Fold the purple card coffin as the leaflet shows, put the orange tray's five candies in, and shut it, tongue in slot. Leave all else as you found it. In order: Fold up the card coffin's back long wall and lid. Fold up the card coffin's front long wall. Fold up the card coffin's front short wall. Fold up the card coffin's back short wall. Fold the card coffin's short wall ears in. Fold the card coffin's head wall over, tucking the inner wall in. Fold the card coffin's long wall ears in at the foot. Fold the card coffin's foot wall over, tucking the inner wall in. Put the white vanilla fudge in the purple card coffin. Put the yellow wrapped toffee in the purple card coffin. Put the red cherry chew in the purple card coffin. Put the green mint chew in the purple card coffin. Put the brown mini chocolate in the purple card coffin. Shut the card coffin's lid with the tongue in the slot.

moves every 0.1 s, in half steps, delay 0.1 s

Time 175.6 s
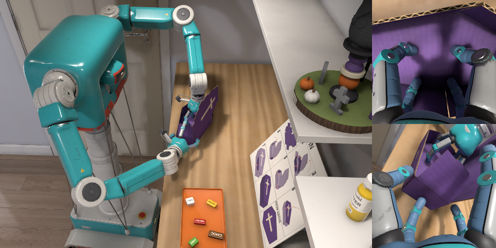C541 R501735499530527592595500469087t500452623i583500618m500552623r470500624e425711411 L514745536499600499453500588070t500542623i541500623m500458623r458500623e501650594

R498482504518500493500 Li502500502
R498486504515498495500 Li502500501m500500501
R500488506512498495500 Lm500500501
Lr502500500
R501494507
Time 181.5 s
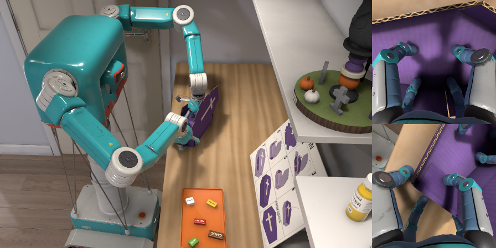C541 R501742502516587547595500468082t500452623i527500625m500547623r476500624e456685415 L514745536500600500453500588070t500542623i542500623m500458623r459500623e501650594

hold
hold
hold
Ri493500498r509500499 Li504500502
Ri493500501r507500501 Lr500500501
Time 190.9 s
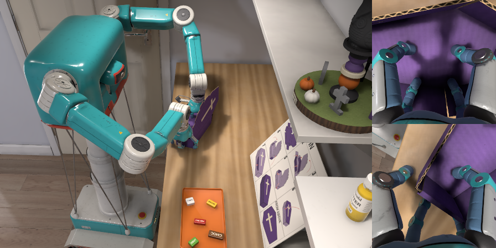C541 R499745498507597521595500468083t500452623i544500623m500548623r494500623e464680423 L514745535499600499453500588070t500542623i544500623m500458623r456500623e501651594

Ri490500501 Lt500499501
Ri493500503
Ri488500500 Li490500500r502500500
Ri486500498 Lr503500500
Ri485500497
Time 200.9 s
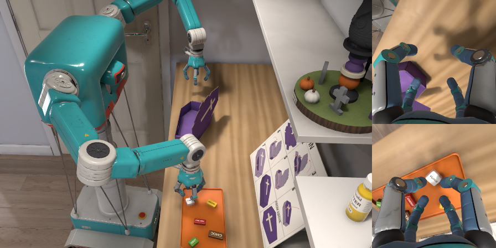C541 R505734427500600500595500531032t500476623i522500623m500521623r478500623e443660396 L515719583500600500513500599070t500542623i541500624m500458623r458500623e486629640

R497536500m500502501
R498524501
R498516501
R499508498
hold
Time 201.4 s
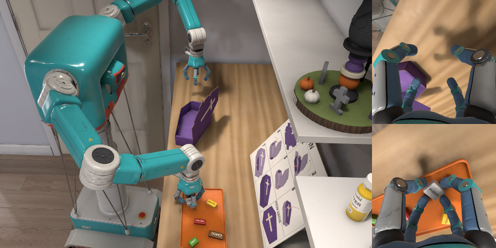C541 R505743428500600500596500530032t500477623i522500623m500523623r478500623e444665397 L515719583500600500513500599070t500542623i541500624m500458623r458500623e486629640

Rt500499501
hold
Rt500500501i499500500m500498500r501500500
Rt500504500i495500500m500495500r504500500
Rt500504500m500495500
Rt500505500i495500500m500495500r504500500
Rt500499500i499500500m500499500r504500500
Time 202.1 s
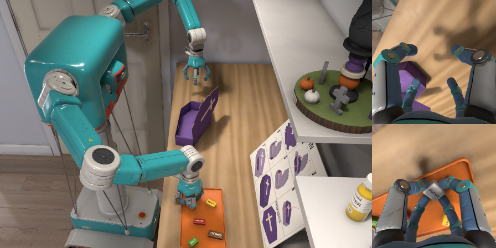C541 R505744427500600500595500530025t500481623i519500623m500520624r481500623e444665397 L515719583500600500513500599070t500542623i541500624m500458623r458500623e486629640

Rm500500499r504500500
Rt500503499i497500499m500496498r501500499
Rt500508497i491500496m500490496r506500497
Rt500509497i488500495m500487495r509500496
Rr509500496
Rr509500496
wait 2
Rt500508497m500488495r510500496
Rt500508496i489500495
Rt500509496m500487494
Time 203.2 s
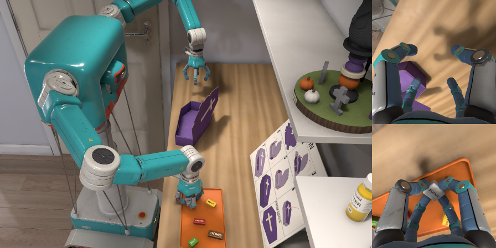C541 R505744427500600500596500530023t500482623i518500623m500519623r483500623e444665397 L515719583500600500513500599070t500542623i541500624m500458623r458500623e486629640

hold
R498496501
R498484501
R498468504
R503450524
R505436551
R507428576500498500500e529472518
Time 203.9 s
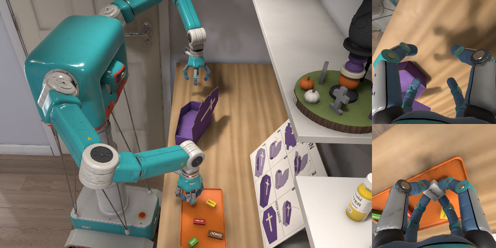C541 R505738429500600500596500530023t500482623i518500623m500519623r483500623e444663397 L515719583500600500513500599070t500542623i541500624m500458623r458500623e486629640

R511428591e539470527
R511428599500496500500
R511430601
R511428601500498500500
R510430600500498500500
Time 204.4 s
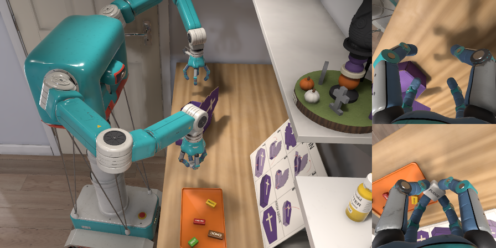C541 R508719454500600500595500532023t500482623i518500623m500519623r483500623e455656405 L515719583500600500513500599070t500542623i541500624m500458623r458500623e486629640

R510428603500496500500
R510430600
R495438595502496499500e538468559
R474450589502494499500e529468552
R445468577500494500500
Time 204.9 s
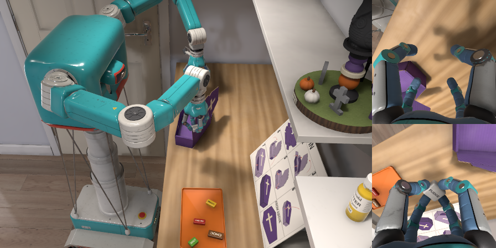C541 R510701481500600500594500535023t500482623i518500623m500519623r483500623e468648421 L515719583500600500513500599070t500542623i541500624m500458623r458500623e486629640

R417488566501492502500
R430510566502492499500i489501495m499487494r509501496
R464532574500494500500i489501495m499487494r509501496
R504550584500496500500i489501495m499487494r509501496
R529560591501496502500i489501495m499487494r509501496
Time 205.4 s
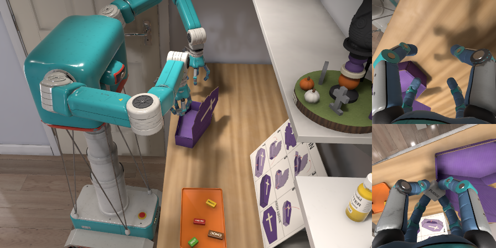C541 R495701501500600500591500541023t500482623i518500623m500519623r483500623e474647432 L515719583501600500513500599070t500542623i541500624m500458623r458500623e486629640

R538566589501496502500i489501495m499486494r510501496
R540566589500496500500t500510495i487501494m499485493r511501494
R540566589500496497500t500511495i487501494m498484493r512501494
R540566592500496497500i487501494m498484493r511501495
R534572576i487501494m498485493r511501495
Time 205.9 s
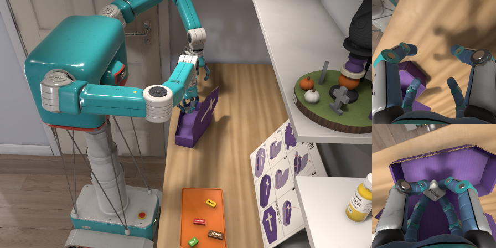C541 R505719526499600500590500544023t500482623i518500623m500519623r483500622e479659459 L515719583500600500513500599070t500542623i541500624m500458623r458500623e486629640

R526582557502498499500i487501494m498485493r511501495e486540581
R515580532502498499500i487501494m498485493r511501495e485540556
R506568510i487501494m498485493r511501495
R501548502i487501494m498484493r511501495
R500526500i487501494m498484493r511501495
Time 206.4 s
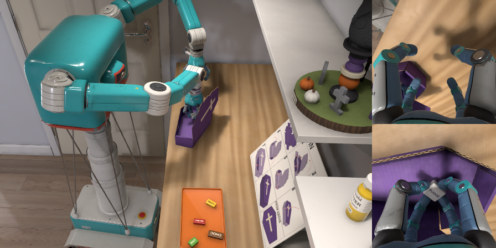C541 R511740539500600500589500546023t500482623i518500623m500519623r483500622e476670478 L515719583500600500513500599070t500542623i541500624m500458623r458500623e486629640

R499510498i487501494m498484493r511502495
Ri487502494m498484493r511502495
Ri487502494m498484493r511502495
Ri487502494m498484492r511502495
Rt500510496i488501495m498486494r510501496
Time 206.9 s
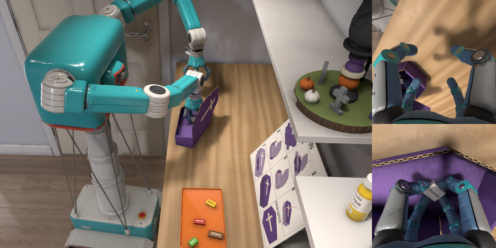C541 R512744539500600500589500546023t500482623i518500623m500519623r483500622e475672478 L515719583500600500513500599070t500542623i541500624m500458623r458500623e486629640

Rt500504498i495501498m499493497r505501498
Rt500499500i501500500m500501500r499500500
Rt500498500i502500500m500502500r498500500
Rt500497500i503500500m500503500r497500500
Rt500496500i504500500m500503500r496500500
Rm500503500
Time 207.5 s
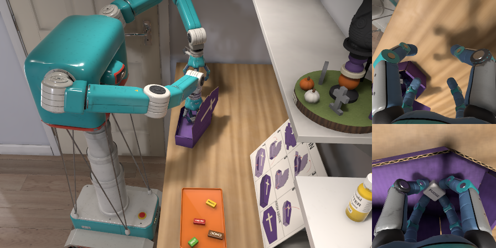C541 R512744539500600500589500546028t500480624i520500623m500521624r481500623e475672478 L515719583500600500513500599070t500542623i541500624m500458623r458500623e486629640

hold
Rr498500500
hold
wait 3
R498486501
R498470501
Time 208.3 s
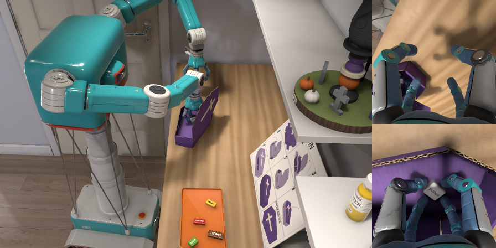C541 R511744539500600500589500546034t500477624i523500623m500524624r477500623e475672478 L515719583500600500513500599070t500542623i541500624m500458623r458500623e486629640

R497448500
R496430498
R487424479500498500500
R476424454500494500500
R468426430500492500500e512454407
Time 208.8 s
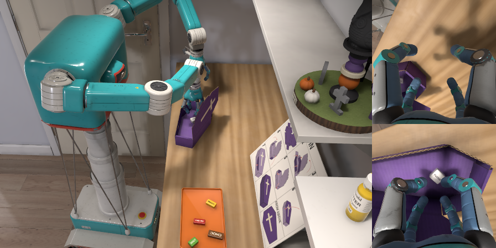C541 R510728536500600500588499547034t500477624i523500623m500524624r477500623e478665473 L515719584500600500513500599070t500542623i541500624m500458623r458500623e486629640

R462428417500492500500e506452400
R458430412498490501500
R455430412498490501500
R457432410498490501500
R457432410500490503500
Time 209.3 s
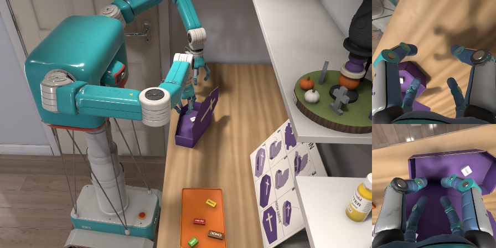C541 R499709513501600500584499554034t500477624i523500623m500524624r477500623e478653446 L515719583500600500513500599070t500542623i541500624m500458623r458500623e486629640

R476440415500488503500
R506454421500484500500
R546472431500482500500
R580490436498478501500
R580510430498480501500e491502484
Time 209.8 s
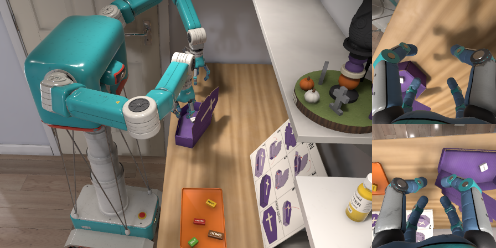C541 R502697491500600500575500566034t500477624i523500623m500524624r477500623e471646426 L515719583500600500513500599070t500542623i541500624m500458623r458500623e486629640

R558528418500484500500
R538538403499488498500
R524546397499490498500
R519552396500492500500
R519552396500492500500
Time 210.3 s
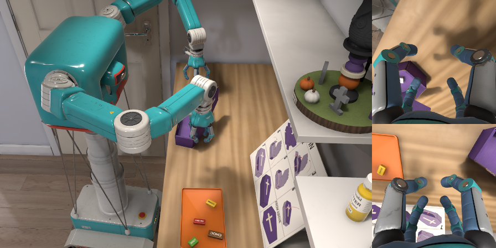C541 R516707466500600500566500575034t500477624i523500623m500524624r477500623e465651416 L515719583500600500513500599070t500542623i541500624m500458623r458500623e486630640

R520552395499492498500
R517550395499492498500
R517550395500492500500e478520477
R519550396500492500500e480520483
R516544412499492498500e489518491
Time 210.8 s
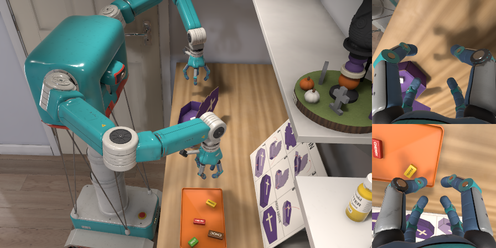C541 R521722437500600500560500580034t500477624i523500623m500524624r477500623e457658407 L515719583501600500513500599070t500542623i541500624m500458623r458500623e486629640

R510534433499494498500
R505514464
R499502487
R499498498500500500500
hold
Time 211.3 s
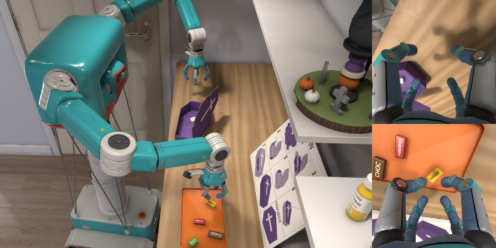C541 R524729425500600500557500582034t500477624i523500623m500524624r477500623e455661405 L515719583500600500513500599070t500542623i541500624m500458623r458500623e486629640

hold
R497512503500498500500t500499499i501500499r499500500
R497528503500496500500t500495499i505500499m500505499r495500500
R498544501500494500500t500495500i505500500
R500550500500494500500r496500500
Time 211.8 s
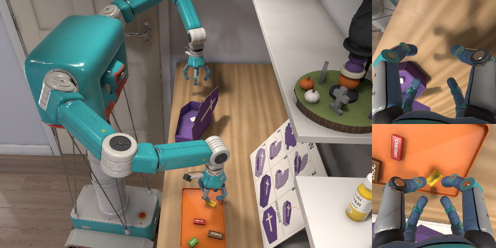C541 R524733425500600500556500583038t500474623i526500623m500526623r474500623e455663406 L515719583500600500513500599070t500542623i541500624m500458623r458500623e486629640

R498544501m500502500
R497532500
R498522501
R498512501
R500504500
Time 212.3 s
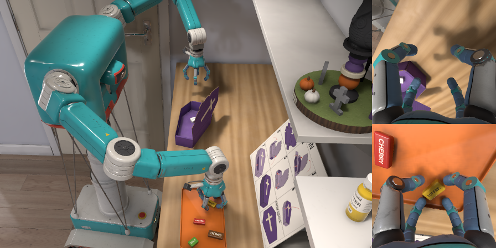C541 R524744425500600500554500584043t500472623i528500623m500528623r472500623e456669408 L515719583500600500513500599070t500542623i541500624m500458623r458500623e486629640

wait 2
R497496500
Rt500505500i496500500m500496500r504500500
Ri495500500r505500500
Rt500505500i495500500m500496500
Rt500505500i495500500m500496500r505500500
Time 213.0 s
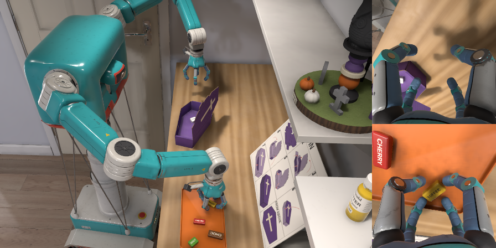C541 R524744425500600500554500584037t500475623i526500623m500526623r474500623e456670408 L515719583500600500513500599070t500542623i541500624m500458623r458500623e486629640

Rt500505500i495500500m500496500r505500500
Rt500505500i499500500m500496500r501500500
Rt500505499m500495500r500500499
Rt500505500i500500499r500500499
Rt500505500m500495500
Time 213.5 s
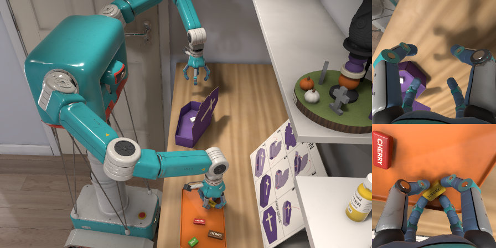C541 R524744425500600500554500584025t500482623i524500624m500521623r476500624e456669408 L515719583500600500513500599070t500542623i541500624m500458623r458500623e486629640

Rt500504500m500495500
Rt500499500m500495500
Rt500501499i498500499m500499499r502500499
Rt500505498i493500498m500494497r507500498
Rt500510496i488500496m500490495r511500496
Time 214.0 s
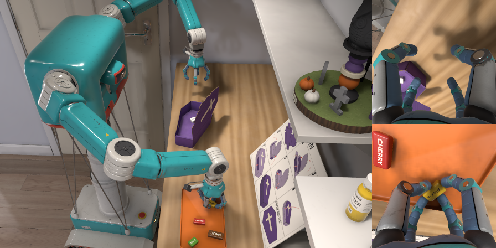C541 R524744425500600500554500584018t500485623i524500623m500516623r476500623e456669408 L515719583500600500513500599070t500542623i541500624m500458623r458500623e486629640

Rt500510495i486500495m500488494r513500495
Rm500488494
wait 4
R498480501
R497462508
R493442532500502500500
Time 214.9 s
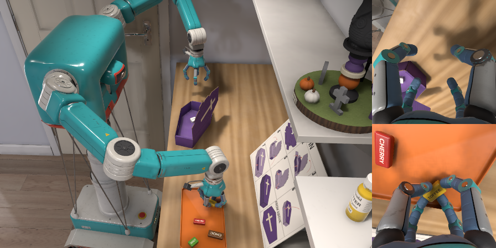C541 R524742425500600500554500584015t500487623i522500623m500516623r477500623e456669408 L515719583500600500513500599070t500542623i541500624m500458623r458500623e486629640

R487432559500504500500e505462496
R483428581502506499500e508462501
R480430596502508499500e512466508
R477432602503510500500
R479430603503510500500
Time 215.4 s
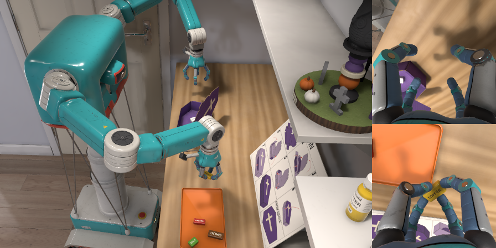C541 R520724445501600501558499581015t500487623i522500623m500516623r477500623e457660408 L515719583500600500513500599070t500542623i541500624m500458623r458500623e486629640

R480430602503508500500
R480430602503508500500
R477432602503508500500
R476434600503508500500e534466545
R468440597501510502500
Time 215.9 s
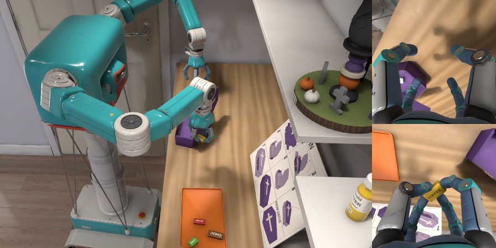C541 R514706473501600503565497576015t500487623i522500623m500516623r477500623e465653416 L515719583500600500513500599070t500542623i541500624m500458623r458500623e486629640

R454448590503512500500
R429466577504516499500 L497496500500500500500
R409488566504520499500
R409502563506520500500
R427510566504520502500 L500498500
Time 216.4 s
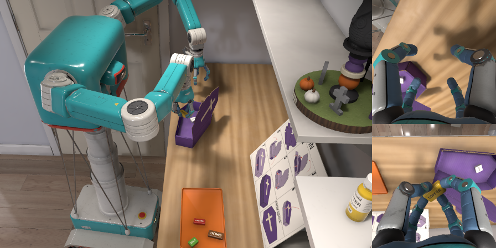C541 R497697495502600505575495566015t500487623i522500623m500516623r477500623e470647424 L515719583500600500513500599070t500542623i541500624m500458623r458500623e486630640

R472528575503516500500
R517546583503512500500
R545556588503512500500
R553560589503510500500
R553560589503510500500e519532595
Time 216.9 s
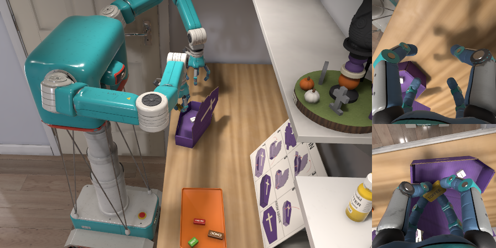C541 R497709517502600508583494555015t500487623i522500623m500516623r477500623e477653440 L515719583500600500513500599070t500542623i541500624m500458623r458500623e486630640

R553560589503510500500
R555560590503510497500
R552562587503510497500
R545570570502508499500
R532578549502506499500
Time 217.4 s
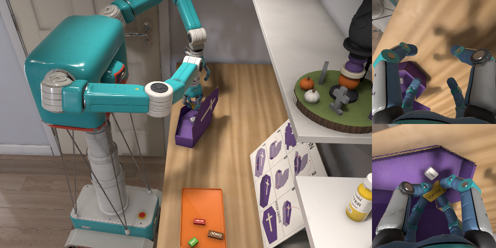C541 R511726541502600510588493547015t500487623i522500623m500516623r477500623e479663468 L515719583500600500513500599070t500542623i541500624m500458623r458500623e486629640

R517576525i487499495r513499495
R505564506i487499495r513499495
R500542500i487499495m499488494r512499495
R500522500i487499495m499488494r512499495
Ri487499494m499488494r512499495
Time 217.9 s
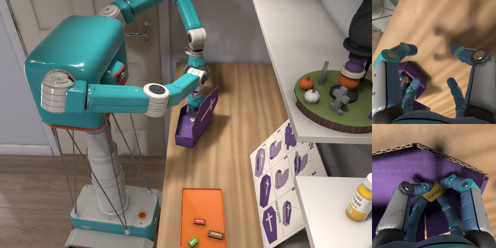C541 R515743546503599510589493545015t500487623i522500623m500516623r477500623e474673481 L515719583500600500513500599070t500542623i541500624m500458623r458500623e486629640

Rt500508496i487499494m499488494r512499495
Ri487499494m499488494r512499495
Ri488499495m499488494r512499495
Ri488499495m499488494r512499495
R497498500i488499495m499488494r512499495
Rt500506497i491499496m499491496r509499496
Rt500502499i497500499m500497499r503500499
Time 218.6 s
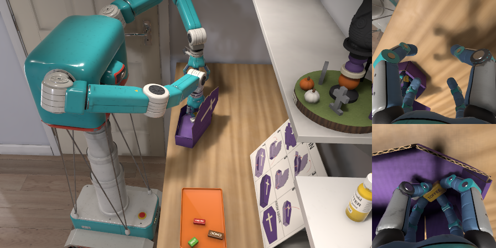C541 R515744546503599510589493545015t500487623i522500623m500516622r477500623e474674482 L515719583500600500513500599070t500542623i541500624m500458623r458500623e486629640

Rt500499500i501500500m500501500r499500500
Rt500498500i502500500m500502500r498500500
Rt500497500i503500500m500503500r497500500
Rt500496500i504500500m500504500r496500500
Rt500488500i508500500m500509500r492500500
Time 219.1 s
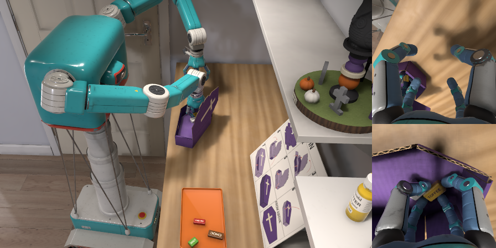C541 R515744546503599510589493545021t500484623i525500623m500518623r475500623e474674481 L515719583500600500513500599070t500542623i541500624m500458623r458500623e486629640

Ri505500500r495500500
Ri501500500r499500500
Ri498500500m500504500r503500500
hold
hold
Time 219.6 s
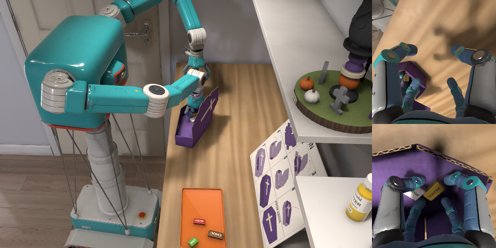C541 R515744546503599510589493545041t500473623i529500623m500527623r471500623e474674481 L515719583500600500513500599070t500542623i541500624m500458623r458500623e486629640

R500494500
R500480500
R497462500
R496444498e512464487
R493428492500498500500
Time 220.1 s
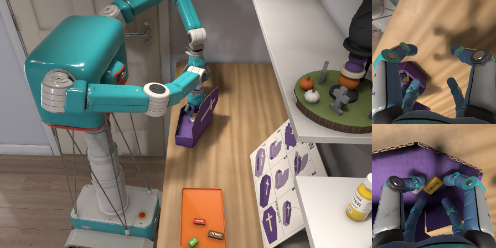C541 R515739546503599510589493545042t500472623i528500623m500528623r472500623e475672480 L515719583500600500513500599070t500542623i541500624m500458623r458500623e486629640

R481426472500494500500
R465430448500490500500
R455432427497486500500
R448434416497482500500
R444436414497482500500e496460395
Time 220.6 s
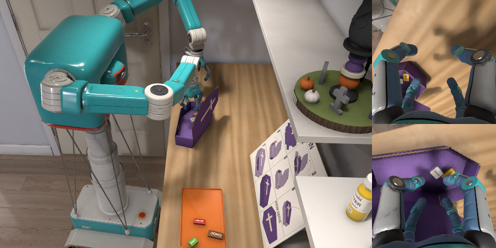C541 R507720533503600509584492553042t500472623i528500623m500528623r472500623e479661463 L515719583500600500513500599070t500542623i541500624m500458623r458500623e486629640

R442438412498482501500e489460401
R442436412498482501500e481462405
R445438412497482500500
R454442413496480501500
R473448417497478503500
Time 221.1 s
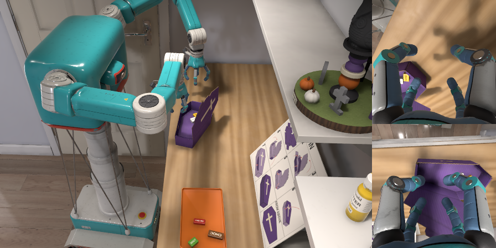C541 R492703508503600508574493567042t500472623i528500623m500528623r472500623e475651436 L515719583500600500513500599070t500542623i541500624m500458623r458500623e486630640

R518466426496474501500
R564484436496468501500
R588494440496464501500
R590502435494464500500
R562514422496470498500
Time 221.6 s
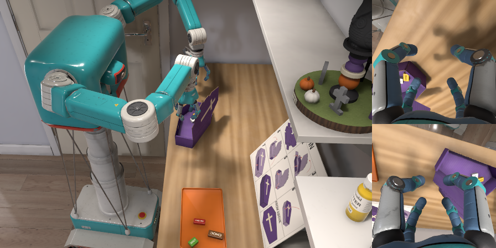C541 R505697489500600505552496585042t500472623i528500623m500528623r472500623e469647423 L515719583500600500513500599070t500542623i541500624m500458623r458500623e486629640

R532528406496478498500
R513536393499484498500e462510441
R502540390499486498500
R499542389497486500500
R499542389497486500500
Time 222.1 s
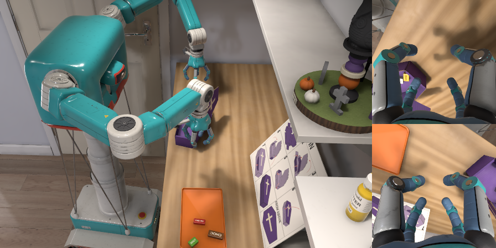C541 R512707462500600503536497593042t500472623i528500623m500528623r472500623e461651411 L515719583500600500513500599070t500542623i541500624m500458623r458500623e486630640

R498542388499488498500
R498542388499488498500
R499540389497488500500
R499540389497486500500
R499542389497486500500e472508480
